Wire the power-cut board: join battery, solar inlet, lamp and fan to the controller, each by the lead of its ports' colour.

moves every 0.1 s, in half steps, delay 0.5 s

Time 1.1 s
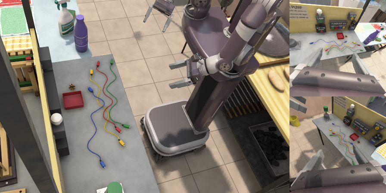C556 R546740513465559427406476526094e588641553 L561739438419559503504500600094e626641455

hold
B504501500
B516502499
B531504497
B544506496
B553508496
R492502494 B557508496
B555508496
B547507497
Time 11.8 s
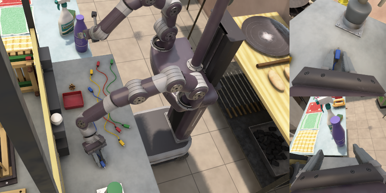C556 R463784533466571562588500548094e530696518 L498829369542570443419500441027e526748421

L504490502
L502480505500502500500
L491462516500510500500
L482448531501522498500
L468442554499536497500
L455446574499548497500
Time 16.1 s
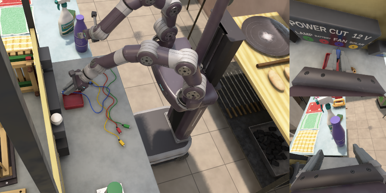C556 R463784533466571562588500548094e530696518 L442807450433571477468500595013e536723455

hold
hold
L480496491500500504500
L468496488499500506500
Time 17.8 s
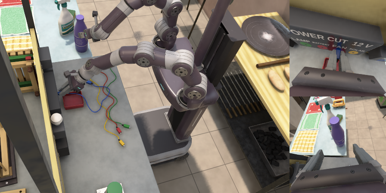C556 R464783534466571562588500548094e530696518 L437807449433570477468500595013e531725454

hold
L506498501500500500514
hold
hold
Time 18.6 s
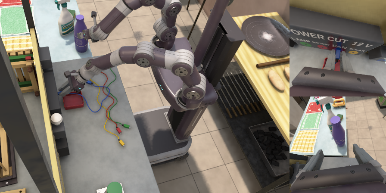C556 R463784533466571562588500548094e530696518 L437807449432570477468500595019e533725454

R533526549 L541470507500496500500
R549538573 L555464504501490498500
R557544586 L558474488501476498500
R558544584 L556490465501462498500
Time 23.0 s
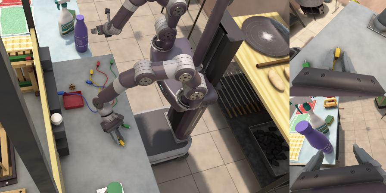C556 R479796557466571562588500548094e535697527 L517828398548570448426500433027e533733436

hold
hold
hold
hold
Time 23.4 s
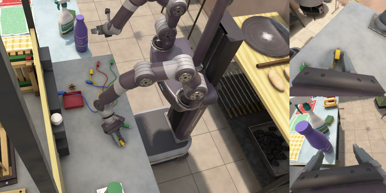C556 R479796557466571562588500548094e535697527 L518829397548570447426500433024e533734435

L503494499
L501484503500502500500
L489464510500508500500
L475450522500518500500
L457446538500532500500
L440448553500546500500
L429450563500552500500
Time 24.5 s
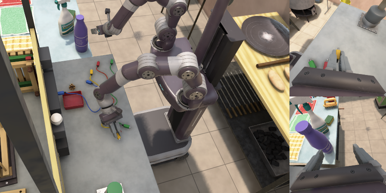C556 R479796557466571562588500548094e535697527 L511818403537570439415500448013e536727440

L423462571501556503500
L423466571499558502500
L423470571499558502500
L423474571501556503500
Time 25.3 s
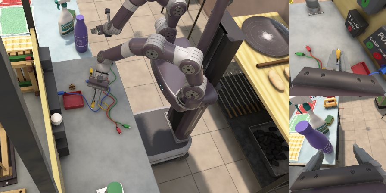C556 R479796557466571562588500548094e535697527 L479801432483570430403500524013e542717459

L426522555502558501500
L433534545502552501500
L442542534502546501500
L463532519502532501500
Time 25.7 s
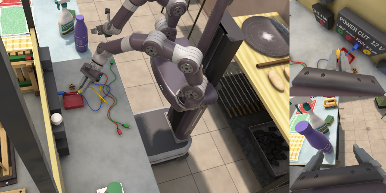C556 R478796557466571562588500548094e535697527 L462797448456570443421500561013e542717463

L482520507502516501500
L496508498500506500500
L502502496500502500500
hold
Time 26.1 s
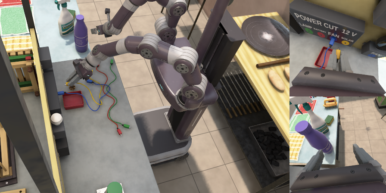C556 R478796557466571562588500548094e535697527 L444802461436570469457501590013e537722463

hold
L495498496
L487496494
L483496493
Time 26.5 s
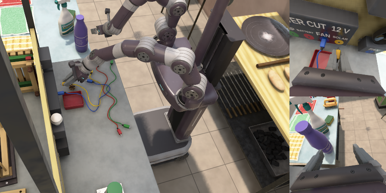C556 R479796557466571562588500548094e535697527 L440807463433570476468501595013e534726462

L483496493
L487498494
L489496495
L488498493501500503500
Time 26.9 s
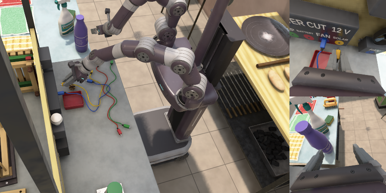C556 R479796557466571562588500548094e535697527 L439807463433570477468501595013e534726462

L486496492500500504500
L487496494
hold
hold
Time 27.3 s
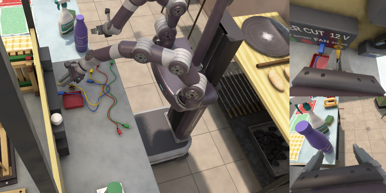C556 R478796557466571562588500548094e535697527 L435807462433570477468501595013e531727461

L477496492498500506500
L468496488
L470496489
L474496491
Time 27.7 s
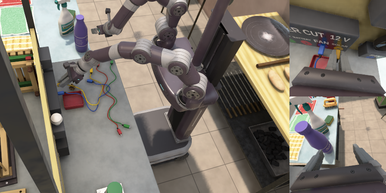C556 R479796557466571562588500548094e535697527 L434807461433570477467500595013e530728461

hold
hold
L472496490
hold
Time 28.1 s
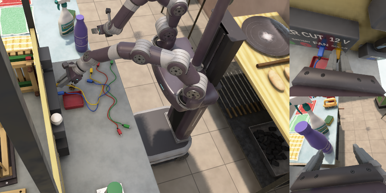C556 R479796557466571562588500548094e535697527 L433807461433570476467501594013e529729461

hold
hold
hold
L475496492
L489496495500500504500
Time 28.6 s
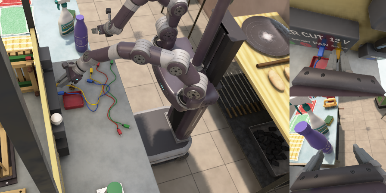C556 R479796557466571562588501548094e535697527 L433807461433570476467501594013e529730461

L504498500502500501500
L506498501
L506498501
hold
hold
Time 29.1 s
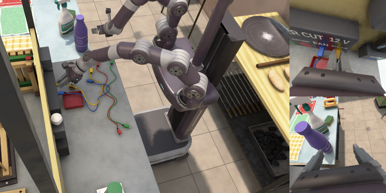C556 R479796557466571562588500548094e535697527 L433807461433570476467501594013e529730461

L506498501500500500514
hold
hold
hold
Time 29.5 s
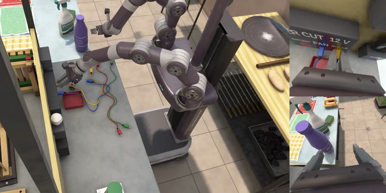C556 R478796557466571562588500548094e535697527 L433807461433570476467500594013e530728461

L503496499
L510490502
L524480506
L545470506
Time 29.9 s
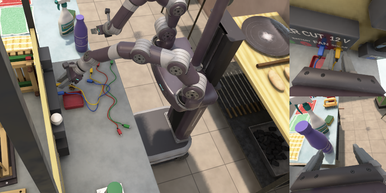C556 R479796557466571562588500548094e535697527 L434807461433570476467500594027e530728461

R503498497500500500460 L565464500501496498500
R503500493500502500460 L583472479500488496500
R502506481500508500460 L591486456500482496500
R498520455500518500466 L602496440500478496500
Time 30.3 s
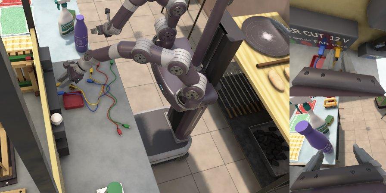C556 R478796557466571562588500548094e535697527 L435805462433570477467500595027e531727461

R494534428501526498500 L612502428498476495500
R498544408501532498500 L614506427499474497500
R501548398500538500500 L616506428499474497500
R503554392499540502500 L620506428499476497500
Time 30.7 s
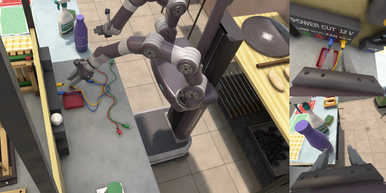C556 R479797556467571562589500546052e535697527 L449799460435571473463501593027e540718460

R505558393497538501500 L620506428498476499500e560474478
R506560405498532499500 L618508429498476499500
R507558424498526499500 L614506432498478499500
R505542452496516500500 L609506438500480500500
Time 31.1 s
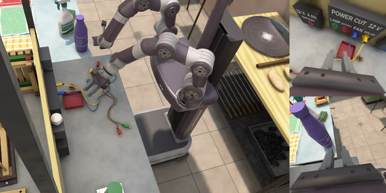C556 R478805540482570569596498527027e524704517 L472800446441571463448501585027e553710455

R501522477496508500500 L595502447499482502500
R499506493497504501500 L565502465499486502500
L536502483
L517500492
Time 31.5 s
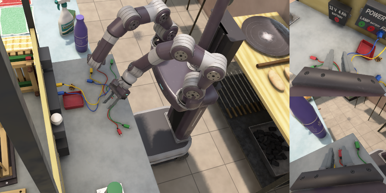C556 R478817519501570572600498500027e513719501 L497801431447571454435501576027e568705450

hold
hold
hold
hold
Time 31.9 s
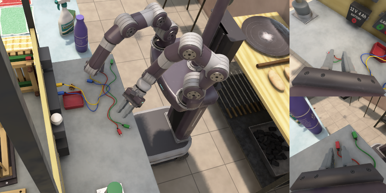C556 R479821513506571571600498494027e510726496 L513801422451571449428499569027e574699447

hold
hold
L501498503
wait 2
R502500501
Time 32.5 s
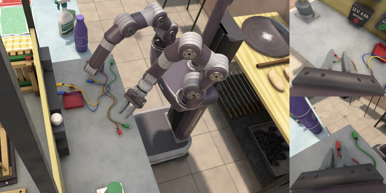C556 R478821514505571570600499494027e510726496 L515802421452571448427500568027e573698447

hold
R502504505
R503514514500502500500
R503522523
R503526528
R504524526
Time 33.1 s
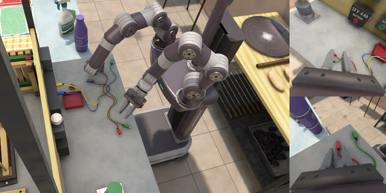C556 R478822514505571570600498494027e510726496 L515801421452571448427500568027e573698447

R504520521
R503514514
R502508510
R501504507
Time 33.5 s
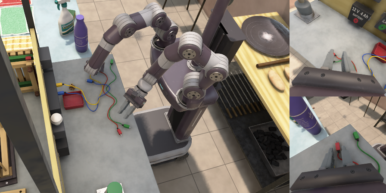C556 R479825517506571570600498493027e509728497 L515802421452571448427500568027e573698447

hold
R501506507500502500473
hold
hold
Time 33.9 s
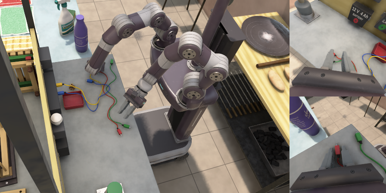C556 R479829521506571570600498493027e508730499 L515801421452571448427500568027e573698447

hold
hold
hold
R500498504
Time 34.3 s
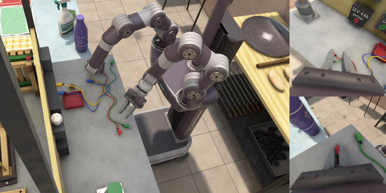C556 R479829521507571570600498492014e507730499 L515802421452571448427500568027e573698447

R501488503500498500500
R498468490500490500500
R494452473500480500500
R487444449500466500500
R480444430500456500500
R477446418499448502500
R477452416499446502500
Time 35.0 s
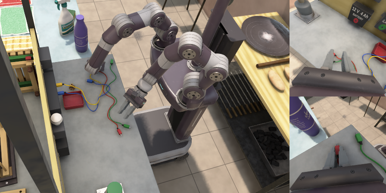C556 R479828522507571570600498492013e508730500 L515802421452571448427500568027e573698447

R478454414500446500500
R477456412500444500500
R477460412499444502500
R479462412499444502500
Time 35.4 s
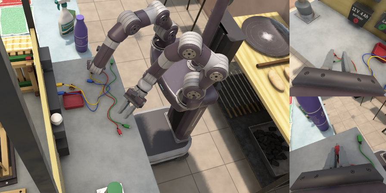C556 R476818511490571570599498517013e515721496 L515801421452571448427500568027e573698447

R479468412499444502500
R477472412499442502500
R475478411497442501500
R476482414497442501500
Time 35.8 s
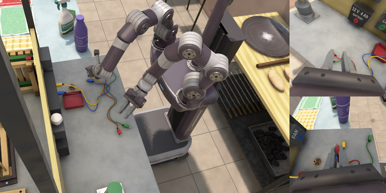C556 R470808492462571559583498555013e524715491 L515802421452571448427500568027e573698447

R475490417499444502500
R471500420500442500500
R467514425500442500500
R467524431498442499500
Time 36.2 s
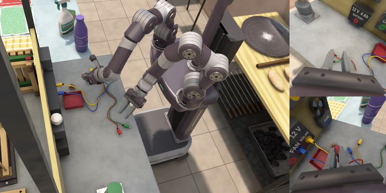C556 R465801473441571538553499585013e530711489 L515802421452571448427500568027e573698447

R467532444498448499500
R470534459498454499500
R479526478500468500500
R490512493500484500500
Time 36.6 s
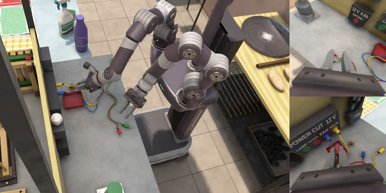C556 R460799457431571514519499598013e530711489 L515801421452571448427500568027e573698447

R496504498
R499500502
hold
hold
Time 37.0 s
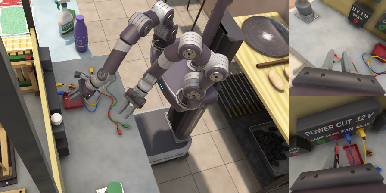C556 R452806441432572482474500597013e525716489 L515802421452571448427500568027e573698447

hold
hold
hold
R501498503
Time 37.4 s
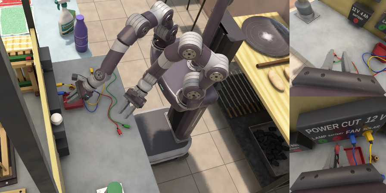C556 R451808440434572478467500595013e523718489 L515801421452571448427500568027e573698447

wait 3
R496498500
R488496497
R486496496
R487498499
R488496497
R488498497
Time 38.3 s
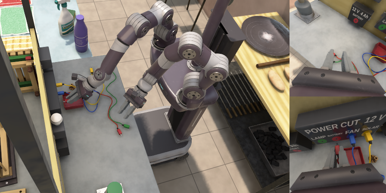C556 R450808440434572478468500595013e523718490 L515802421452571448427500568027e573698447

R486496496499500502500
R486496496498500504500
R486496496
hold
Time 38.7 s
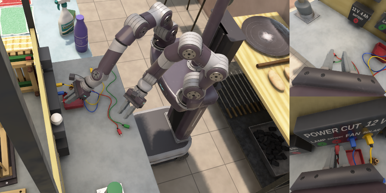C556 R447807440434572478468500595013e521719489 L515802421452571448427500568027e573698447

hold
R478496495498500504500
R467496490498500506500
R469496491
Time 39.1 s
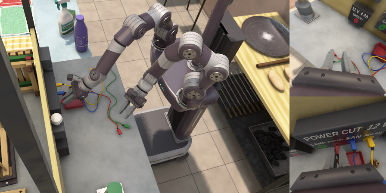C556 R445808439434571478468500595013e520720488 L515801421452571448427500568027e573698447

R474496491
hold
hold
R473496493
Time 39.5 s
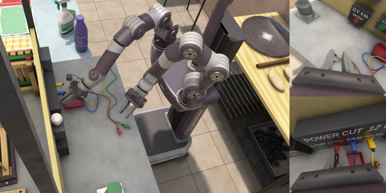C556 R444808438434571477467500594013e519720488 L515801421452570448427500568027e573698447

hold
hold
R475496492
R488498497498500504500
R504498502500500500500
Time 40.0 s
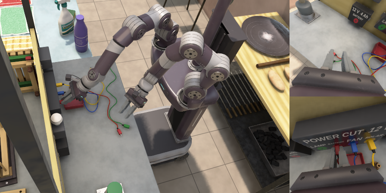C556 R444808438434572477467500594013e518721488 L516801421451570448427500568027e573698447

R507498503
hold
hold
hold
R506498502500500500514
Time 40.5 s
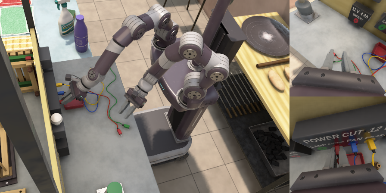C556 R444808438434572477467500594013e518721488 L515801421452571448427500568027e573698447

hold
hold
hold
R503498503
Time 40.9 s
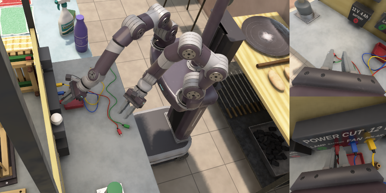C556 R444808438434572477467500594013e519720488 L515802421452571448427500568027e573698447

R513490506
R524480510500502500500
R536464522500506500500
R541456537500512500500 L502498501500498500500
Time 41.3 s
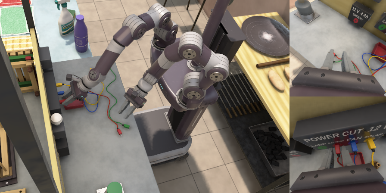C556 R445807438434571477467500594027e519720488 L515801421452571448427500568027e573698447

R526460561500528500500 L500500500500496500500
R504470587500546500500e511482509 L498504499500490500500e473500506
R491474601500556500500 L493512497499476497500
R492474610500560500500 L489520495500464496500
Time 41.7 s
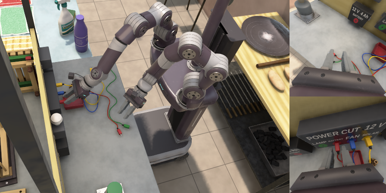C556 R447806439434572478468500595027e521718489 L515802421452571448427500568027e573698447

R493474617500564500500 L489524495499452497500
R496474616500564500500 L491524496500446500500
R498474615500564500500 L493526497502444501500
R503474615503564499500 L496526498502442501500
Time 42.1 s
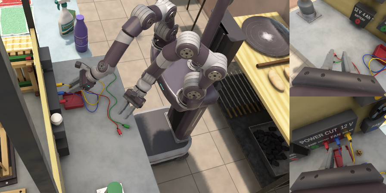C556 R452798452430571491487500599027e527710494 L515802421454571447424500565027e571698448

R503474615503564499500 L498524499502442501500
R504474611502562501500 L498524499503444503500
R506476603502560501500 L500524500503444503500
R507478590500554500500 L499526502504444502500
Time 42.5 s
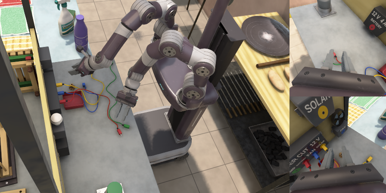C556 R450792475433571522532501595027e527705498 L512807419476572434407502536027e556703452

R505484563500538500500 L499526502506448502500
R505490535502520501500 L501524503504456502500
R504494515502510501500 L502514501502470501500
L502506501501484503500
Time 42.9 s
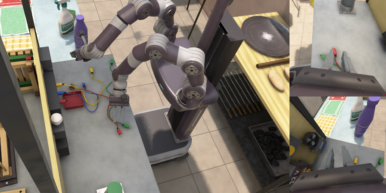C556 R451787499450571549570500571027e524704503 L511813419505573431400500493027e543711453

L502502501
hold
hold
hold
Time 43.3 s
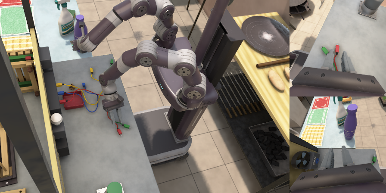C556 R451784513466571561587500549027e520704506 L511819419530574440410500456027e534719450

hold
R503498499
hold
R503498499
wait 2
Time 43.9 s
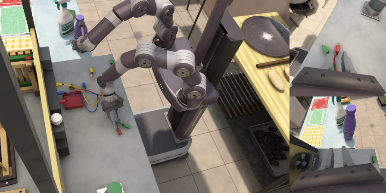C556 R451784514467571562588500547027e520704506 L511820419533575443414499450027e533721450

L506510492
L509520484
L511526481
L513526480
L512524481
L511518485
L508512491
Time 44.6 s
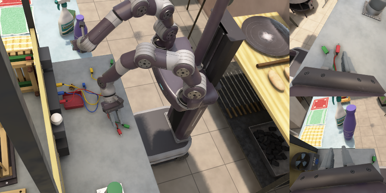C556 R452784513467571562588500547027e520704506 L511821418533575443414499450027e533721449

L507506494
L503502497
L503500499500500500473
hold
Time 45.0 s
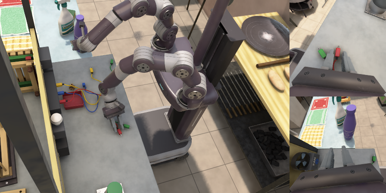C556 R451784513467571562588500547027e520704506 L513828414533575443414500450027e531725447

hold
hold
hold
hold
